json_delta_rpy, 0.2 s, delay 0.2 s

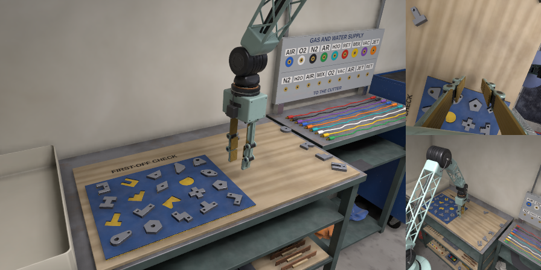R 148 -733 940, 2 -1 -100, -13 99 -1, 52. Base. Camera 714 -21 1485, -45 -77 -45, -86 51 0

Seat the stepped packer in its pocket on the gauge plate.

{"arm": {"position": {"x": -55.1, "y": 10.9, "z": -0.4}, "rotation": {"roll": 0.1, "pitch": -0.1, "yaw": -0.6}}}
